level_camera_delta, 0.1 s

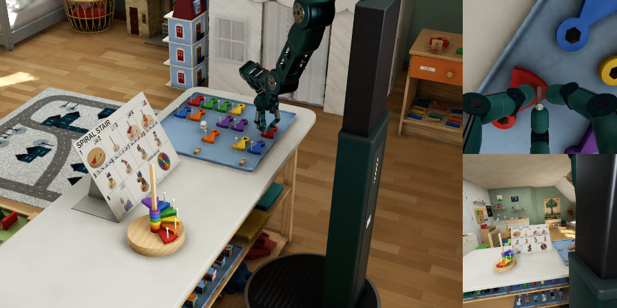R 145 1277 2295, 0 100 -1, -95 0 30, 14, tips 0 -15 153, 13 7 153, -14 8 152. Base. Camera 1327, 0 52 85, 100 -1 0

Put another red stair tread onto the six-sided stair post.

R500501501500500500491t500504500i495497500m504498500 B500500500
